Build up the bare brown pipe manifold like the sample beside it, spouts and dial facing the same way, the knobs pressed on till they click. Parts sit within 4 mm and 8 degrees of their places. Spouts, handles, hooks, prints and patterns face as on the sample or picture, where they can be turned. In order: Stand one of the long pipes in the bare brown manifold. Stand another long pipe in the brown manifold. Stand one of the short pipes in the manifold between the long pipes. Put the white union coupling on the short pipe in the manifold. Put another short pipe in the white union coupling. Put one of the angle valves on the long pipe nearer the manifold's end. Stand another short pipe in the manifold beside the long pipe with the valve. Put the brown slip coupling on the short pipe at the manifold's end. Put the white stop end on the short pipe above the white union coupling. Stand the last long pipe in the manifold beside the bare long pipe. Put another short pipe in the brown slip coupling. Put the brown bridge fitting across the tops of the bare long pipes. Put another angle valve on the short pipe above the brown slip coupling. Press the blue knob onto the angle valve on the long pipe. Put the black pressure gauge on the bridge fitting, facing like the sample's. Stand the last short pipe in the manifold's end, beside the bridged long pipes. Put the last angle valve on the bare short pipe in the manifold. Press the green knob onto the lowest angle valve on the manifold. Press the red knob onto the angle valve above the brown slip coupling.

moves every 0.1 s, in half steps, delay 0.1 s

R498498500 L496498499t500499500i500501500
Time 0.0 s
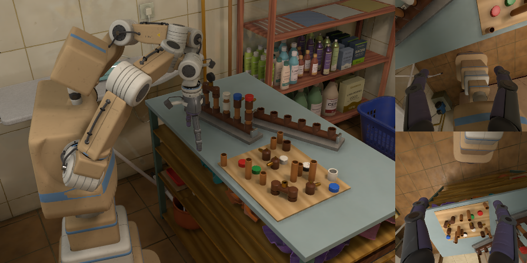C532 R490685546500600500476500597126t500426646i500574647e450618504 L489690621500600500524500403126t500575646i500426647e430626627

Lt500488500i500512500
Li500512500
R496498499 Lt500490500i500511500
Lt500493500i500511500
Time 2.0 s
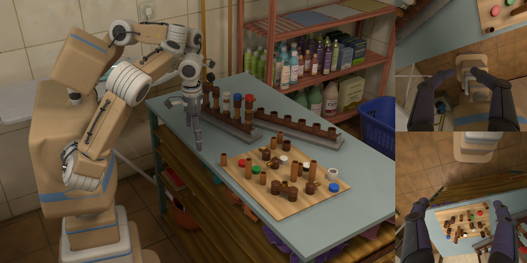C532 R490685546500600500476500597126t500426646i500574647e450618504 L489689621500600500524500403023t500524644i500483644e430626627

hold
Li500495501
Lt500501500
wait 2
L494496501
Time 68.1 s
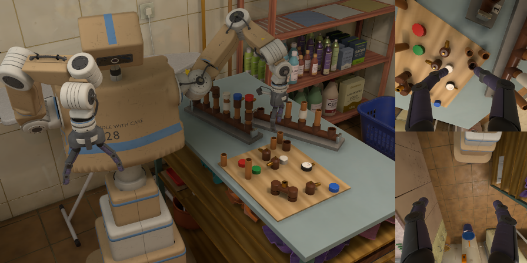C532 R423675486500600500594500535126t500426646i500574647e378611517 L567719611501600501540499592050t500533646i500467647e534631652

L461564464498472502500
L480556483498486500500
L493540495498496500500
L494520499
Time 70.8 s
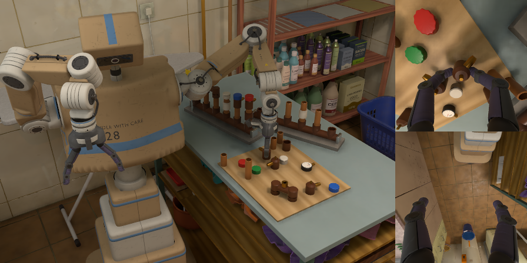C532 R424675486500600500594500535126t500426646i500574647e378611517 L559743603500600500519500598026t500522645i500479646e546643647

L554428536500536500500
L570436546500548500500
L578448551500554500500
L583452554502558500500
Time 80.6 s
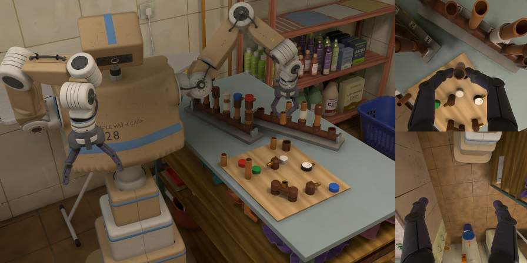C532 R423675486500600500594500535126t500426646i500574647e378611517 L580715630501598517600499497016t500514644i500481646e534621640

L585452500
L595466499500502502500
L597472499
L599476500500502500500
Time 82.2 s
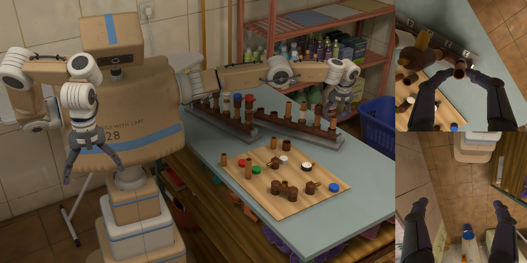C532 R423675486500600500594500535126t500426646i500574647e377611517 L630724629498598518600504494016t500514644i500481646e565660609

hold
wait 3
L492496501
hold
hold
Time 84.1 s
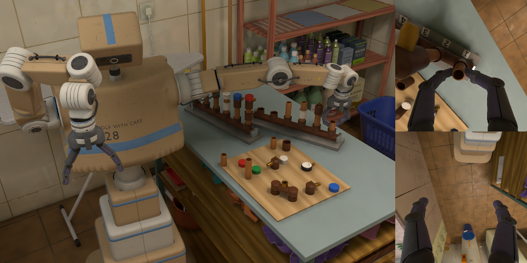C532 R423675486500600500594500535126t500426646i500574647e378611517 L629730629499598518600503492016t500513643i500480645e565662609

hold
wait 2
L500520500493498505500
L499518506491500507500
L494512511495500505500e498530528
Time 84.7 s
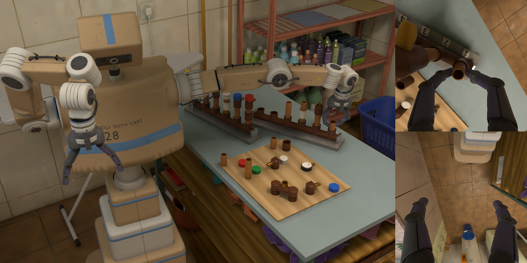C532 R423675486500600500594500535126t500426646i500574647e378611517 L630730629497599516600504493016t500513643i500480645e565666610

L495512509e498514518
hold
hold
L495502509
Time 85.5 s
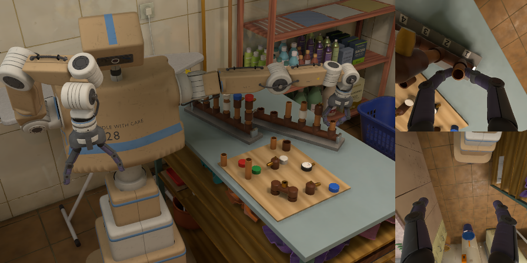C532 R424675486500600500594500535126t500426646i500574647e378610517 L630730630495599514600506493016t500513643i500480646e565669614

hold
L492496501
hold
hold
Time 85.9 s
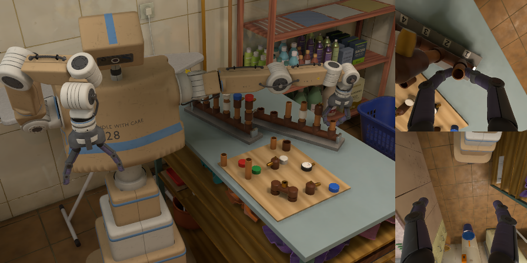C532 R423675486500600500594500535126t500426646i500574647e377610517 L630730630495599514600506493016t500513643i500480646e565668614

hold
L492496501
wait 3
Lt500464476i500555457
Lt500481491i500532485
L494494503t500501500i500500501
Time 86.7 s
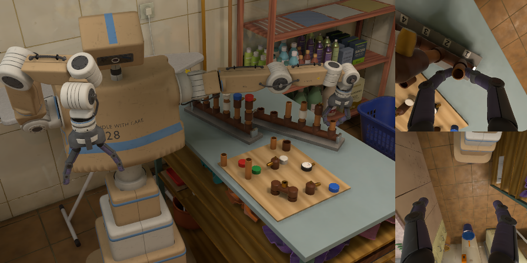C532 R423675486500600500594500535126t500426646i500574647e377610517 L630730630495599514600507493016t500513643i500480646e565668614

L493496505t500502500i500498500
Lt500504500i500497500
L494496503t500513500i500490499
Lt500519501i500486499
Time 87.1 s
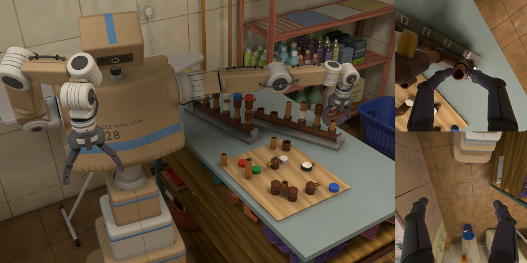C532 R423675486500600500594500535126t500426646i500574647e377610517 L630730630495599514600506493023t500517644i500477647e565668614

Lt500514502i500491500
Lt500506501i500497500
Lt500501501
hold
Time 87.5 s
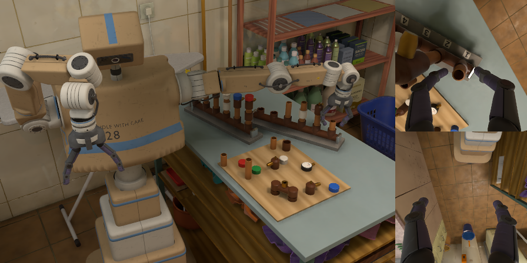C532 R423675486500600500594500535126t500426646i500574647e377610517 L630730630495599514600506493050t500534646i500467646e565668614

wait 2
L494482499
Re508502501 L492460499e499472496
L486454486496492497500
L470458480497478494500
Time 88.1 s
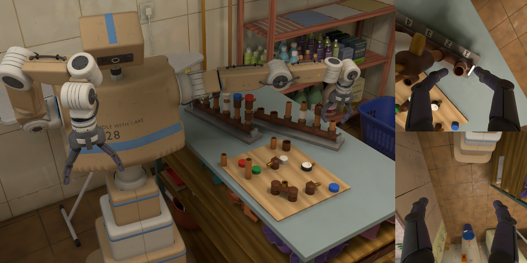C532 R424675486500600500594500535126t500426646i500574647e377610517 L630725630495599513600506494050t500534646i500467646e565666614

L459456478499472492500
L447474473499462490500
L435502459496448487500
L423518455494442487500
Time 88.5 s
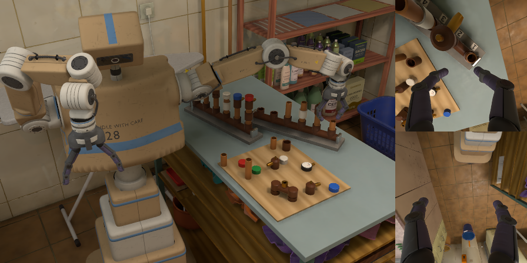C532 R423675486500600500594500535126t500426646i500574647e377610517 L621719623500600510598498520050t500534646i500467646e560643610

L423520461492442487500
L423520471489442488500
L421522485489442490500
L416524496487440490500
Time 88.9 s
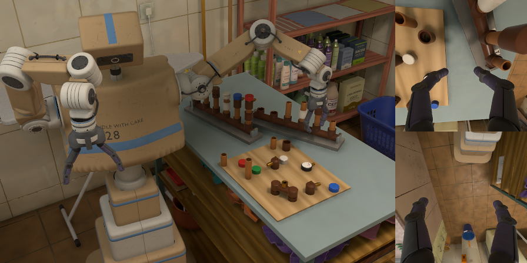C532 R423675486500600500594500535126t500426646i500574647e377610517 L605725616507600504579492560050t500534646i500467646e552632627

L416524509485442490500
L415526515485442492500
L415530519485442494500
L433534515486456496500
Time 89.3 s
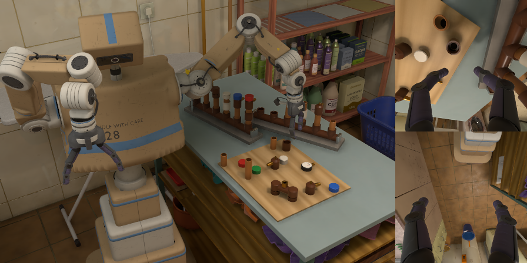C532 R423675486500600500594500535126t500426646i500574647e377610517 L588731617514599499545495589050t500534646i500467646e541633646

L460536509490474499500
L481526503
L492510501498496502500
hold
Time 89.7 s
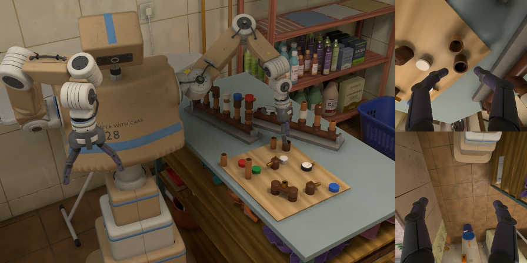C532 R424675486500600500594500535126t500426646i500574647e378611517 L580738619516599495529500596050t500534646i500467646e537636653

hold
hold
hold
hold
L502498502
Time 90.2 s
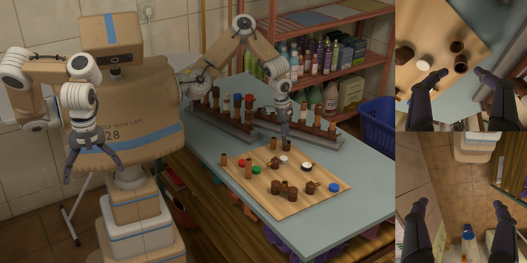C532 R423675486500600500594500535126t500426646i500574647e378611517 L580738619516599495528500596050t500534646i500467646e537636654

hold
hold
hold
L498510500500500498500t500495500i500505500
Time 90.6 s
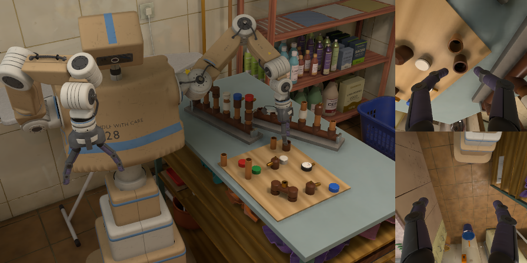C532 R423675486500600500594500535126t500426646i500574647e378611517 L581738619516599495528500596050t500534646i500467646e537637653

L500524498
L498526498t500495500
L498520500500500498500t500495500i500505500
L496510499t500495500
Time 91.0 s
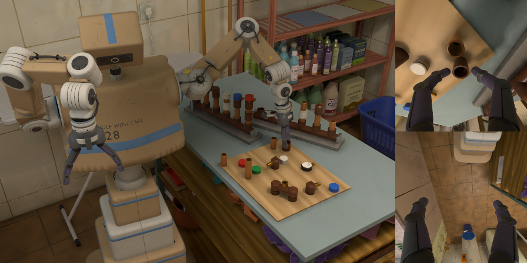C532 R424675486500600500594500535126t500426646i500574647e378611517 L581743618517598495528500596040t500528646i500471646e539639653

Lt500495500i500505500
Lt500495500i500504500
Lt500495500i500504500
Lt500495498i500506498
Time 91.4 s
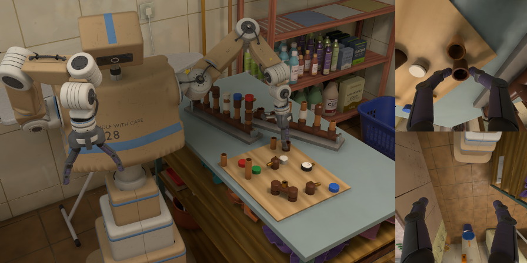C532 R423675486500600500594500535126t500426646i500574647e377611517 L581744618517598495528500596031t500523646i500475647e540640653

Lt500488495i500520493
Lt500480491i500531487
Lt500478491i500533486
Lt500478491i500533486
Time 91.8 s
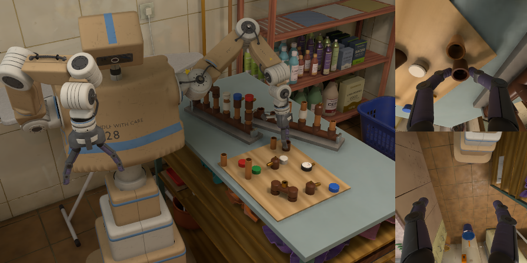C532 R423675486500600500594500535126t500426646i500574647e378611517 L581744618517598495528500596027t500521645i500477646e540640653

hold
hold
L502474500500502500500t500467482i500546472
L510450499500504500500t500459473i500555457
L533438494500510500500t500458473i500556456
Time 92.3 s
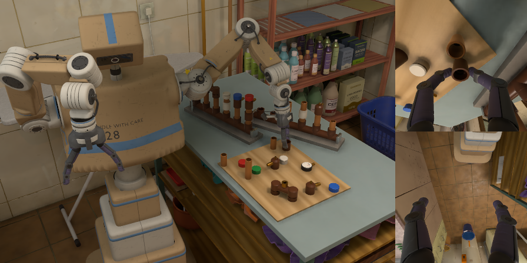C532 R424675486500600500594500535126t500426646i500574647e378611517 L581742618517598495529500596026t500521645i500478646e539639653

L558436488500518502500
L579442485500526502500i500557455
L591452486500530502500
L591456498498530500500
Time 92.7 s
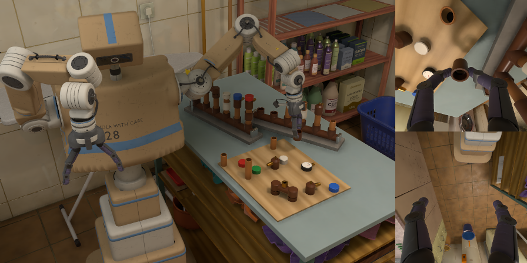C532 R423675486500600500594500535126t500426646i500574647e378611517 L593729616515599493541500591025t500519645i500477646e541635648

L589456514498530500500
L586454534498530498500
L582458550498530498500
L579464559496530497500
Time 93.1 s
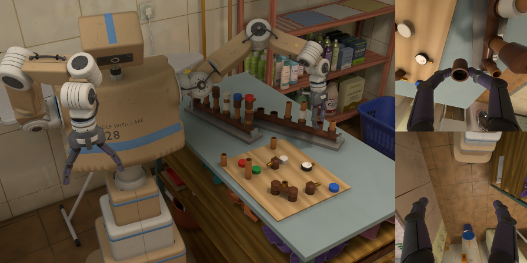C532 R424675486500600500594500535126t500426646i500574647e377610517 L613721618512599489561502579025t500519645i500477646e550636636

L569476558496526497500
L546496545501518496500
L522514527501510496500
L507512511
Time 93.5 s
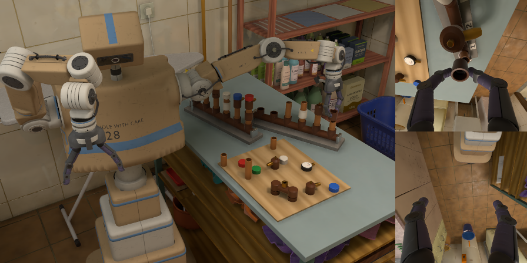C532 R424675486500600500594500535126t500426646i500574647e377610517 L628717630509598485575503566025t500519645i500477646e560647624

L499502504500500498500
hold
hold
hold
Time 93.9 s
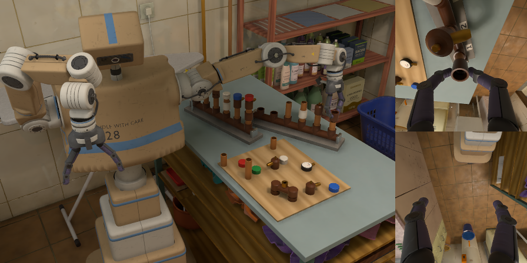C532 R423675486500600500594500535126t500426646i500574647e377610517 L630719631510598485576502564025t500519645i500477646e560650624

hold
L494496501
L492496501
hold
hold
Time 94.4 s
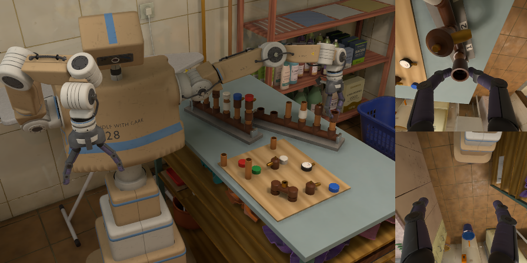C532 R423675486500600500594500535126t500426646i500574647e377610517 L629719631510598485576502565025t500519645i500477646e560650624

hold
L494498501
L494500501
L494504501502500500500
L494510499
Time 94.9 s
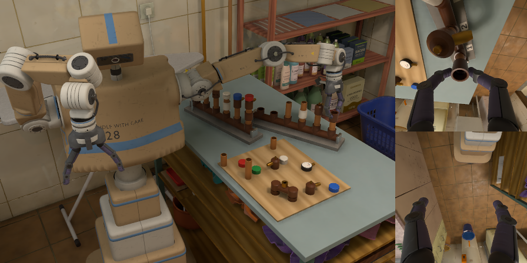C532 R423675486500600500594500535126t500426646i500574647e377610517 L629719631510598485576502565025t500519645i500477646e560649624

L496512499
L496512501
L495516503
L496520501
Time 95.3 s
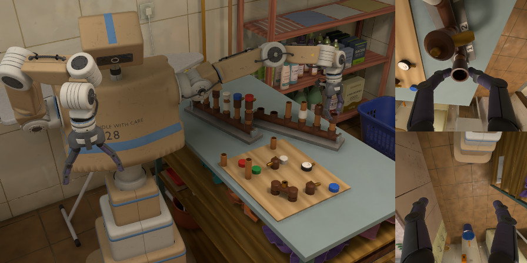C532 R423675486500600500594500535126t500426646i500574647e377610517 L629721631510598486576502565025t500519645i500477646e560650624

L496520501t500459473i500556456
hold
hold
hold
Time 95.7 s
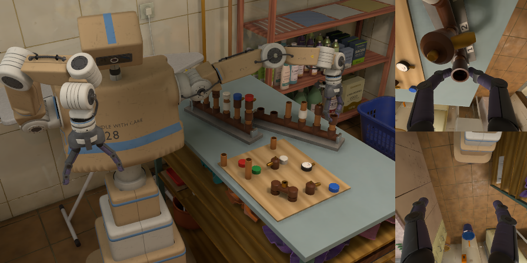C532 R423675486500600500594500535126t500426646i500574647e378611517 L629723631510598485576502564025t500519644i500477645e561652624

hold
L496512501
L496520501
L496522499
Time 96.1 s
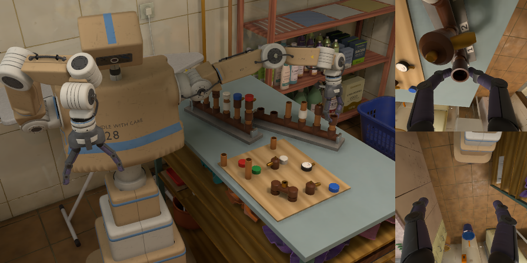C532 R423675486500600500594500535126t500426646i500574647e378610517 L629724631510598485576502564025t500519644i500477645e561652624

L496520499
L496518499
hold
hold
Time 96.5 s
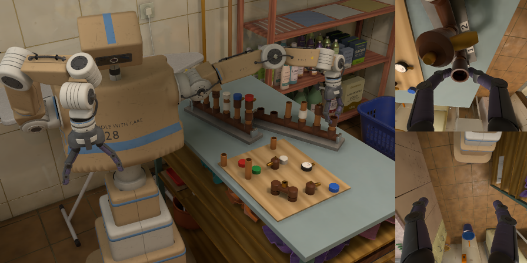C532 R423675486500600500594500535126t500426646i500574647e378610517 L629725630510598486576501565025t500519644i500477645e561652624

hold
L498498502
L496498499
L494500499
hold
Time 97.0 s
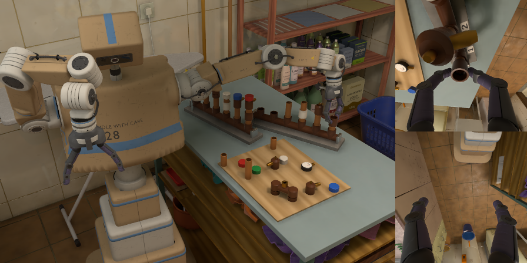C532 R424675486500600500594500535126t500426646i500574647e378611517 L629725630509599486576502565025t500519644i500477645e561652624

hold
hold
L496496501
hold
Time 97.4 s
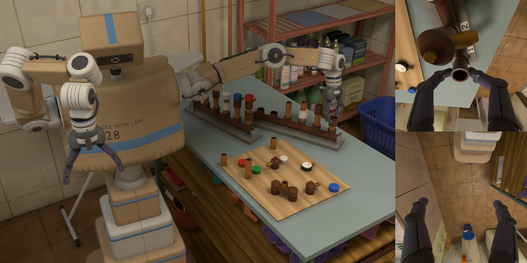C532 R423675486500600500594500535126t500426646i500574647e377610517 L629725630510599486576502565025t500519644i500477645e561651624

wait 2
Lt500464479i500551466
L494498501t500484493i500525490
Lt500501500i500500501
L494500501t500503500i500498500
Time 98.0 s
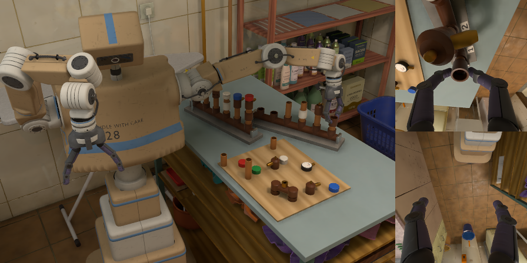C532 R423675486500600500594500535126t500426646i500574647e377610517 L629724630510599486576502565026t500520644i500477646e561651624

Lt500504500i500496500
Lt500510501i500491500
Lt500511501i500491500
L496496499t500508501i500495501
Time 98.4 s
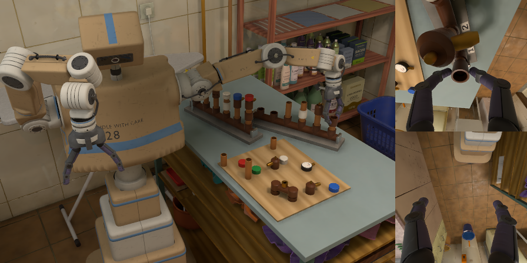C532 R423675486500600500594500535126t500426646i500574647e377610517 L629725630509599486576502565034t500524645i500474646e561651624

hold
hold
L496494501
L494476501
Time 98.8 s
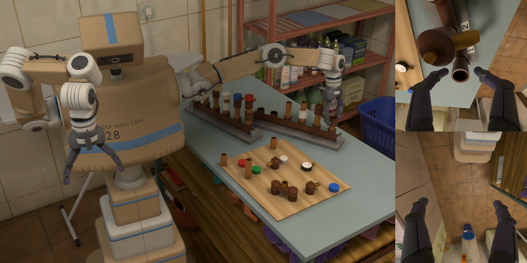C532 R423675486500600500594500535126t500426646i500574647e377610517 L629725630510599486576502565050t500534646i500467647e561651624

L492454499
L472446484502512498500
L446452470506526499500
L427480460508534499500
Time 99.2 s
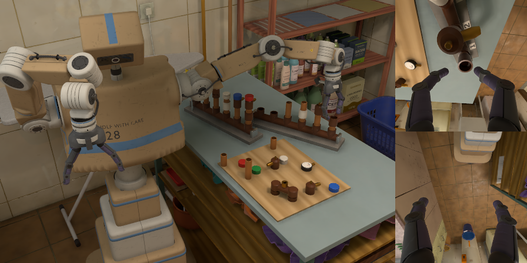C532 R424675486500600500594500535126t500426646i500574647e377610517 L625716628510599486580500559050t500534646i500467647e558644625

L416514452510540501500
L410534449510546501500
L410540449508546501500
L412540448508544503500
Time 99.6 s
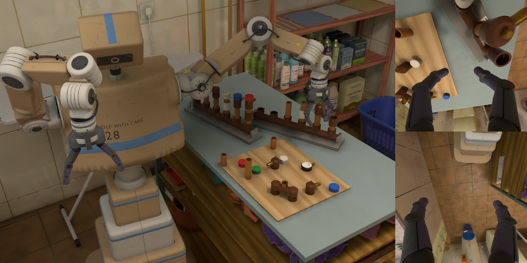C532 R423675486500600500594500535126t500426646i500574647e377610517 L608720617507599491595496532050t500534646i500467647e549631632

L414538448508542503500
L412540448508544503500
L412538449507544505500
L418540452505542505500
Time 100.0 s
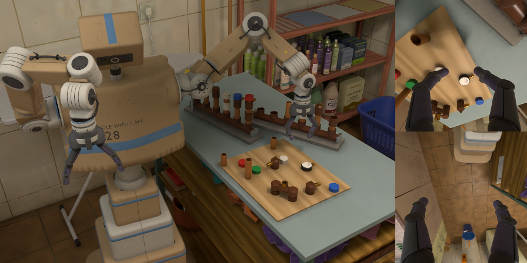C532 R423675486500600500594500535126t500426646i500574647e378610517 L589730605503600496600497498050t500534646i500467647e546628634

L423544455505538505500e517510476
L444542468503528505500e522516475
L468538483502516502500
L485524494
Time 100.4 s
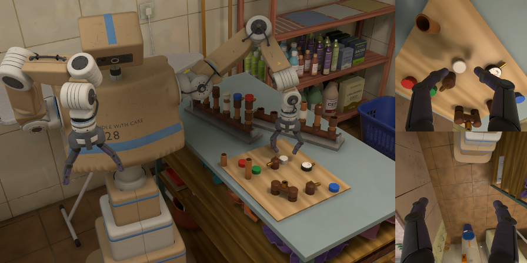C532 R423675486500600500594500535126t500426646i500574647e378611517 L575739597500600500596500474050t500534646i500467647e549630629

L492508499
hold
hold
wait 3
L500498502
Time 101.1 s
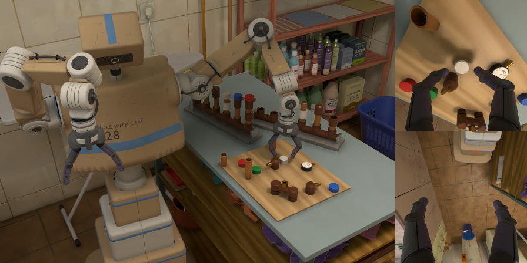C532 R423675486500600500594500535126t500426646i500574647e377611517 L574742596500600500596500472050t500534646i500467647e551632629

hold
L500496502
hold
hold
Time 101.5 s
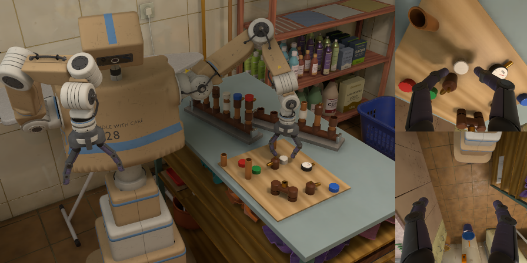C532 R423675486500600500594500535126t500426646i500574647e378611517 L575742596500600500596500472050t500534646i500467647e551632629

L498510502500502500500t500495500i500505500
L498522502
L498524502t500495500i500506500
L498518502t500495500i500506500
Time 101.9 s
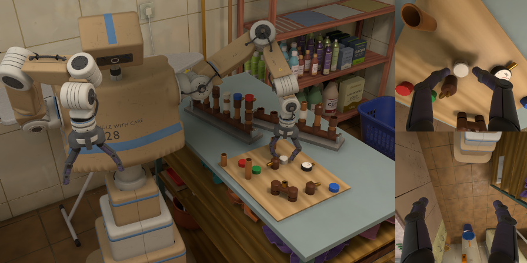C532 R423675486500600500594500535126t500426646i500574647e377611517 L575745596500600500596500472042t500530646i500471647e552634628

L498508502t500495500i500506500
Lt500495500i500506500
Lt500495500i500506500
Lt500499500i500502499
Lt500492497i500514495
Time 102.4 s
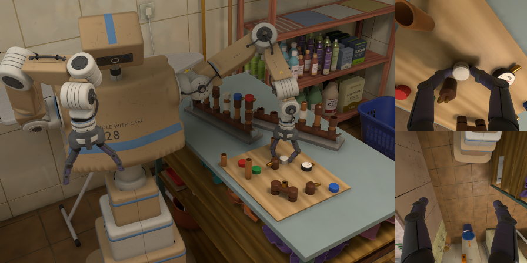C532 R423675486500600500594500535126t500426646i500574647e377611517 L575747596500600500596500472030t500524646i500477647e553636628

Lt500483494i500526489
Lt500477490i500533484
Lt500478491i500532485
Lt500477491i500532485
